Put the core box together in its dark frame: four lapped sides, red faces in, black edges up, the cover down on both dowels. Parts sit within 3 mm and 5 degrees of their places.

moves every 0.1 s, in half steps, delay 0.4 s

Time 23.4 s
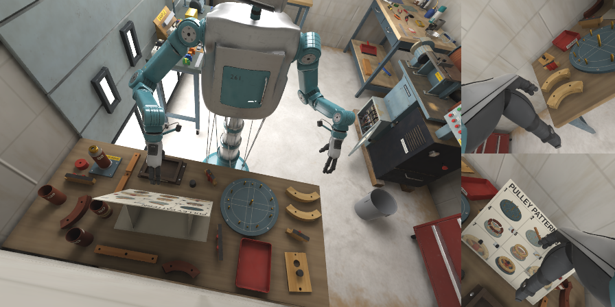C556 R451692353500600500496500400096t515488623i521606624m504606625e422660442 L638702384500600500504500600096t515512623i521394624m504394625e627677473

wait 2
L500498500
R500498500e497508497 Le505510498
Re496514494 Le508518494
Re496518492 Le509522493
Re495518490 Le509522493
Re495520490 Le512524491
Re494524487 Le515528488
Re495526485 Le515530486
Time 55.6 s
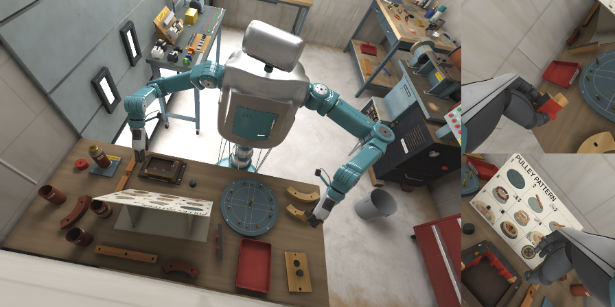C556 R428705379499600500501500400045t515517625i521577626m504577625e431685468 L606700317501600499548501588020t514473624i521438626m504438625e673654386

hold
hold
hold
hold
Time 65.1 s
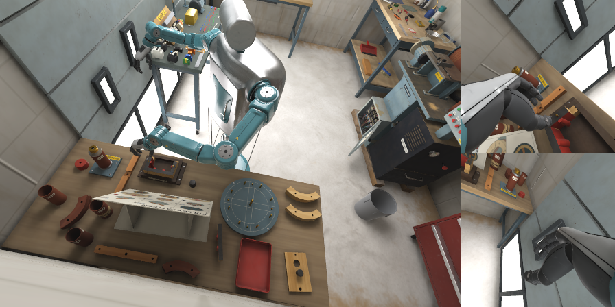C556 R395705528500600501424500435045t515517625i521577626m504577625e465685583 L423715387498600502599502484037t515480625i521427625m504427625e516665359

L523432400500494500500
L529446389500494500500
L536458386500494500500
L543468386e538482482
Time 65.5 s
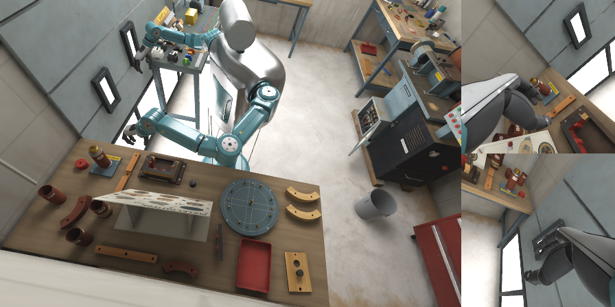C556 R395705528500600501424500435045t515517625i521577626m504577625e465685583 L424692385498600502599502484037t515479625i521427625m504427625e516652356

L551474386499494497500
L559478387498494499500
L566486392498494499500
L573492396499494497500
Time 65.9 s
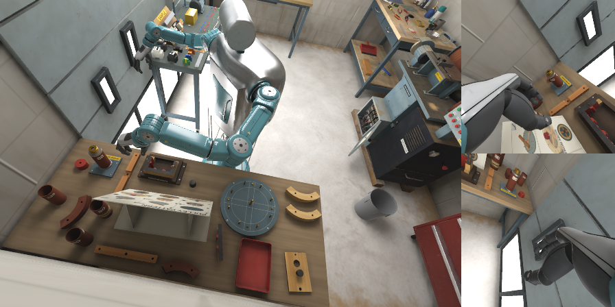C556 R395705528500600501424500435045t515517625i521577626m504577625e465685583 L430676360498600502599502488037t515479625i521427625m504427625e524648352

L581496403501492498500
L589500411500492500500
L597506418498494499500e568502488
L603510426498494499500e574500490
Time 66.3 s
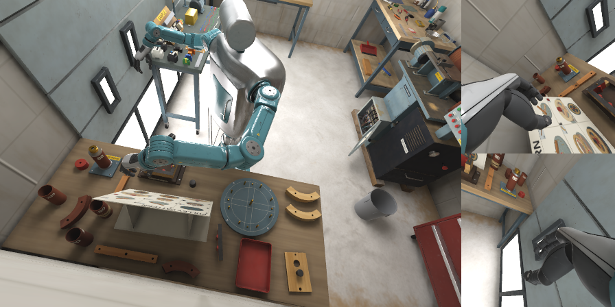C556 R395705528500600501424500435045t515517625i521577626m504577625e465685583 L441672339498600501600502492037t515479625i521427625m504427625e533646348

L608516434499494497500e575502493
L610520441499494497500
L611526450500494500500
L615532458500494500500
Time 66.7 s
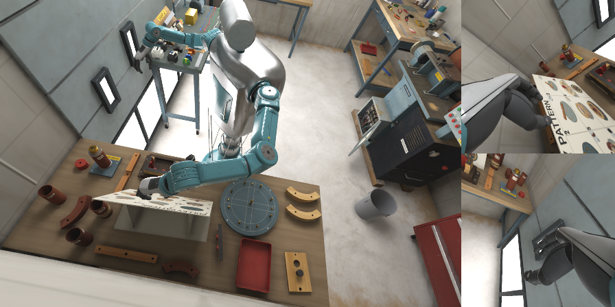C556 R395705528500600501424500435045t515517625i521577626m504577625e465685583 L462672316499600501600501497037t515479625i521427625m504427625e545646345

L616540465
L613550470501496498500
L602566477501494498500
L586584484
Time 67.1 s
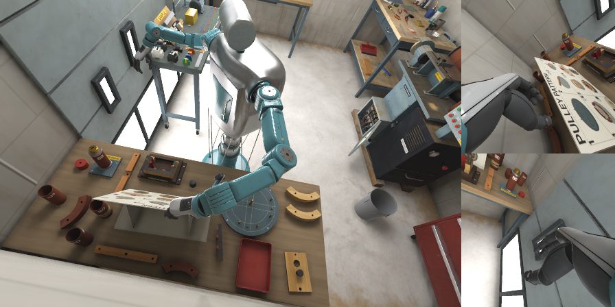C556 R395705528500600501424500435045t515517625i521577626m504577625e465685583 L486676303499600500600501502037t515479625i521427625m504427625e562648345

L554604492500498500500
L522618497
L507626498
L500626500
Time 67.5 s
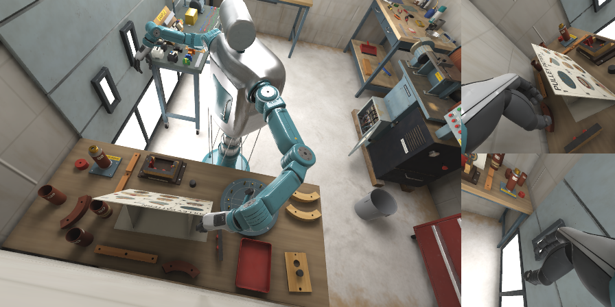C556 R395705528500600501424500435045t515517625i521577626m504577625e465685583 L510687297500600500600500506037t515479625i521427625m504427625e580649348

L500606500
L500582500
L500556500
L500536500
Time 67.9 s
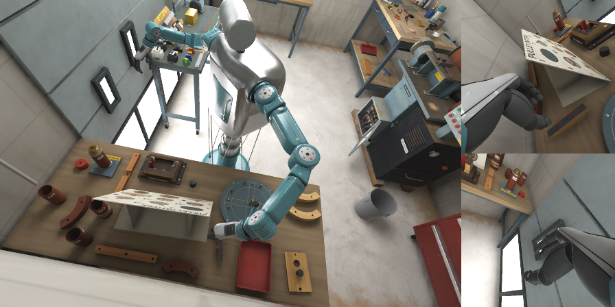C556 R395705528500600501424500435045t515517625i521577626m504577625e465685583 L518712296499600501600501506037t515479625i521427625m504427625e584652350

L500518500
hold
hold
hold
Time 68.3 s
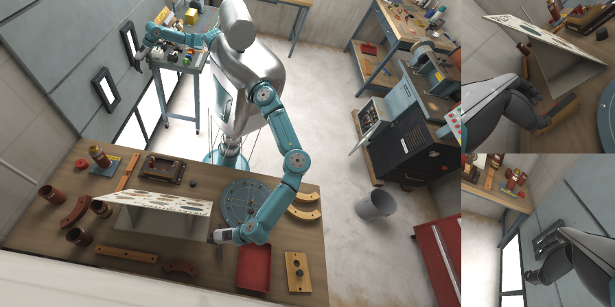C556 R395705528500600501424500435045t515517625i521577626m504577625e465685583 L518730296499600501600501506037t515479625i521427625m504427625e580658349

hold
L500518500498500499500t500493500i500505500m500504500e494500498
L499538502
L497542501t500493500i500505500m500504501
L500538500501498498500t500494500i500506500m500505501
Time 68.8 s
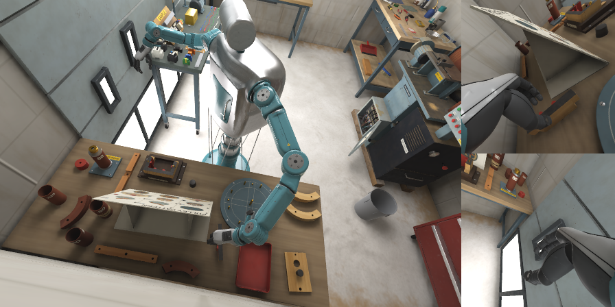C556 R395705528500600501424500435045t515517625i521577626m504577625e465685583 L518733296500600500600500507037t515479625i521427625m504427625e579659349

L500526500t500495500i500505500m500505500
L500518500t500495500i500506500m500506500
L500510500t500495500i500506500m500506500
L500506500t500497500i500506500m500506500
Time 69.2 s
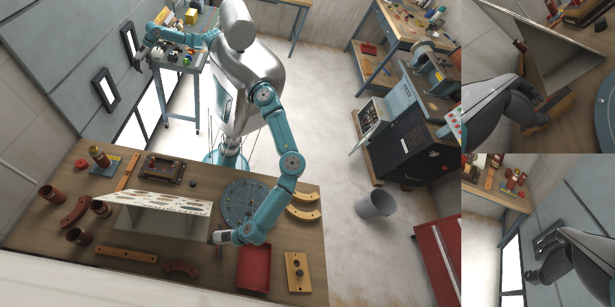C556 R395705528500600501424500435045t515517625i521577626m504577625e465685583 L518739296500600500600500506027t515473625i521432626m504431625e577661348

Lt500500499i500501499m500506499
Lt500491497i500506498m500503498
Lt501482494i499509496m501503497
L500502500t502476492i499513496m501505497
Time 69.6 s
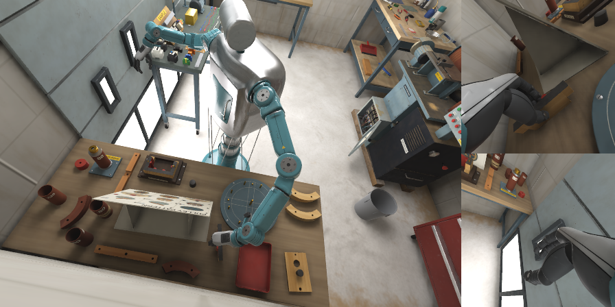C556 R395705528500600501424500435045t515517625i521577626m504577625e465685583 L518743296500600500600500507017t515469625i521438626m504436626e575664348

hold
L500500500t502479493
L500496500i499514495
L500488500
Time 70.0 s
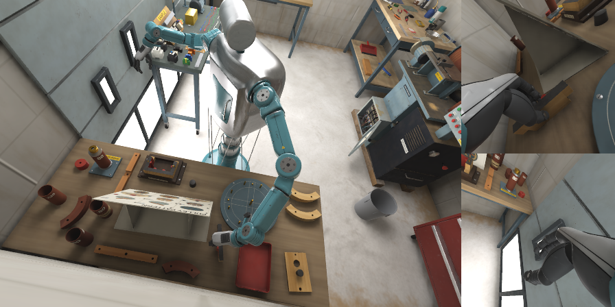C556 R395705528500600501424500435045t515517625i521577626m504577625e465685583 L518744296500600500600500507014t515468624i521440625m504439625e575664348

L500470500
L500452500
L500432500
L500424500
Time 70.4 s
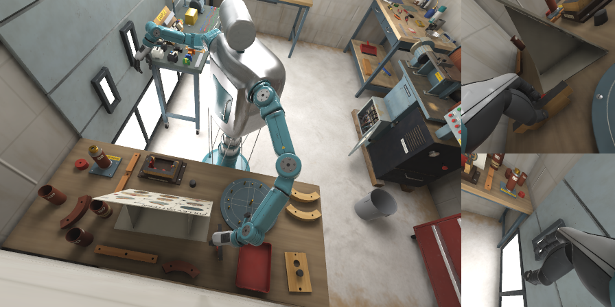C556 R395705528500600501424500435045t515517625i521577626m504577625e465685583 L518743296501600500600499507013t515467624i521439626m504439625e575664348

L500434500
L500454500
L500476500
hold
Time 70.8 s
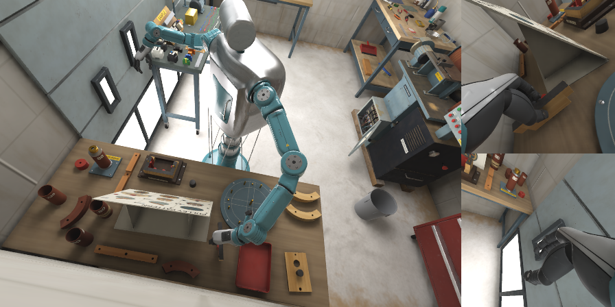C556 R395705528500600501424500435045t515517625i521577626m504577625e465685583 L518734296501600500600499507013t515467624i521439626m504439625e579659349

hold
hold
L498470499
L498436499
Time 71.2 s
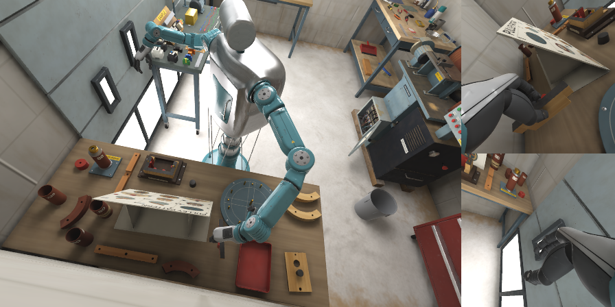C556 R395705528500600501424500435045t515517625i521577626m504577625e465685583 L518723296501600500600499507013t515467624i521439626m504439625e582655349

L500402500
L502380501
L502370501
L500370500
